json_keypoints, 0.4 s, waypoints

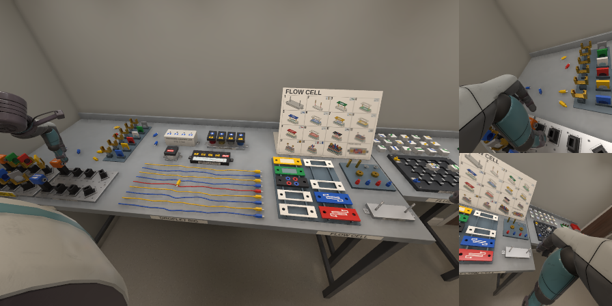R 629 -230 222, 0 0 -100, 100 0 0, 119, tips 21 -14 152, 30 130 154, 6 130 155. L 250 866 121, 0 0 -100, -27 -96 0, 29, tips 21 -24 153, 22 -93 155, 9 -54 93. Base. Head 36 40. Camera 198 50 560, 62 45 -64, 59 -81 0
{"right": {"points": [629.0, -229.7, 342.2, 559.5, -230.0, 222.1, 698.5, -230.0, 222.2], "thumb": [21.3, -13.6, 151.9], "index": [29.9, 129.6, 153.6], "middle": [5.8, 130.2, 154.5]}, "left": {"points": [250.1, 865.9, 241.5, 243.9, 842.4, 121.4, 257.1, 890.0, 121.6], "thumb": [21.3, -23.7, 153.3], "index": [21.7, -92.7, 154.7], "middle": [9.0, -54.3, 92.5]}, "base": [0.0, 0.0, 0.000], "head": [0.628, 0.699]}

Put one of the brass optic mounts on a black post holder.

{"right": {"points": [628.8, -229.9, 342.2, 559.3, -230.0, 222.2, 698.3, -230.0, 222.3], "thumb": [21.2, -13.5, 151.9]}, "left": {"points": [321.5, 867.7, 238.9, 326.7, 843.9, 118.9, 316.7, 892.4, 119.0], "thumb": [21.4, -23.5, 153.3], "middle": [9.0, -54.4, 92.4]}, "base": [-0.1, 0.0, 0.000]}
